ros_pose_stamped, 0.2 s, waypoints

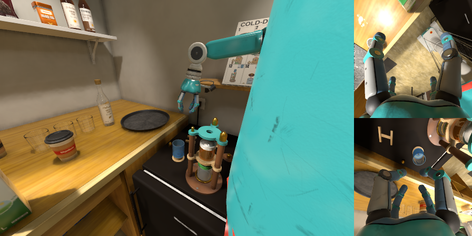R 350 -516 260, 14 8 -99, 26 96 11, 40, tips 0 -27 123, 27 0 124, 0 27 123, -27 0 123. L 477 104 426, 0 0 -100, 0 -100 0, 126, tips 0 73 123, 73 0 123, 0 -73 123, -73 0 123. Base. Head -58 25. Camera 124 -78 442, 48 -77 -42, -85 -53 0
right_pose: {position: {x: 0.3504, y: -0.5160, z: 0.2602}, orientation: {x: 0.135, y: 0.988, z: 0.047, w: 0.064}}
right_gripper: {position: 0.0400}
right_thumb: {thumb_x: 0.0000, thumb_y: -0.0266, thumb_z: 0.1232}
right_index: {index_x: 0.0271, index_y: 0.0000, index_z: 0.1236}
right_middle: {middle_x: 0.0000, middle_y: 0.0269, middle_z: 0.1234}
right_ring: {ring_x: -0.0268, ring_y: 0.0000, ring_z: 0.1234}
left_pose: {position: {x: 0.4765, y: 0.1042, z: 0.4262}, orientation: {x: 1.000, y: 0.000, z: -0.001, w: 0.000}}
left_gripper: {position: 0.1261}
left_thumb: {thumb_x: 0.0000, thumb_y: 0.0727, thumb_z: 0.1231}
left_index: {index_x: 0.0728, index_y: 0.0000, index_z: 0.1231}
left_middle: {middle_x: 0.0000, middle_y: -0.0728, middle_z: 0.1231}
left_ring: {ring_x: -0.0728, ring_y: 0.0000, ring_z: 0.1231}
base: {forward: 0.0000, left: 0.0000, turn_left: 0.000}
head: {pan: -1.010, tilt: 0.436}

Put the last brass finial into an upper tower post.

right_pose: {position: {x: 0.4039, y: -0.5273, z: 0.1595}, orientation: {x: 0.137, y: 0.987, z: 0.047, w: 0.066}}
right_thumb: {thumb_x: 0.0000, thumb_y: -0.0267, thumb_z: 0.1232}
right_middle: {middle_x: 0.0000, middle_y: 0.0270, middle_z: 0.1233}
right_ring: {ring_x: -0.0269, ring_y: 0.0000, ring_z: 0.1234}
left_pose: {position: {x: 0.4770, y: 0.1039, z: 0.4262}, orientation: {x: 1.000, y: 0.000, z: 0.000, w: 0.000}}
base: {forward: -0.0009, left: 0.0000, turn_left: 0.001}
